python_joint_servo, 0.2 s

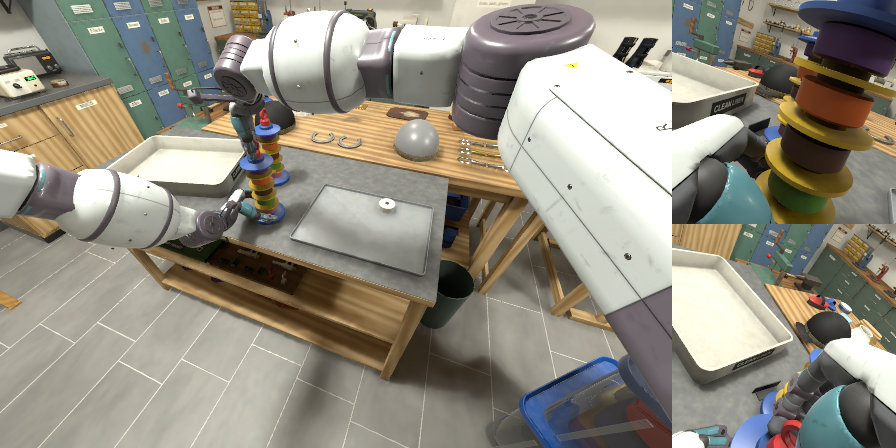R joints 125 6 -101 71 72 -60 56, 867 210 253, 1 -1 -100, 95 31 1, 20, tips 23 34 153, 33 71 154, 9 78 155. L joints -54 141 32 93 145 34 28, 864 210 35, 40 -68 -62, -90 -40 -14, 87, tips 31 -4 153, 30 -110 155, 10 -114 154. Torso joints 458. Base. Head -2 45. Camera 205 -3 600, 71 -3 -70, -4 -100 0
right.servo_j([2.182, 0.100, -1.766, 1.248, 1.250, -1.045, 0.979])
right.gripper.move(0.020)
right.move_thumb(0.023, 0.034, 0.153)
right.move_index(0.033, 0.071, 0.154)
right.move_middle(0.009, 0.078, 0.155)
left.servo_j([-0.951, 2.453, 0.563, 1.625, 2.536, 0.588, 0.489])
left.gripper.move(0.087)
left.move_thumb(0.031, -0.004, 0.153)
left.move_index(0.030, -0.110, 0.155)
left.move_middle(0.010, -0.114, 0.154)
torso.move(0.458)
base.move(0.000, 0.000, 0.000)
head.move(-0.038, 0.779)

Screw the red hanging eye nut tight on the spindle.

right.servo_j([2.183, 0.096, -1.765, 1.233, 1.256, -1.050, 0.974])
right.gripper.move(0.005)
right.move_thumb(0.028, 0.059, 0.145)
right.move_index(0.031, 0.062, 0.151)
right.move_middle(0.008, 0.061, 0.148)
left.servo_j([-0.971, 2.468, 0.559, 1.609, 2.551, 0.596, 0.485])
left.gripper.move(0.085)
left.move_thumb(0.021, -0.005, 0.153)
left.move_index(0.030, -0.111, 0.155)
left.move_middle(0.006, -0.110, 0.154)
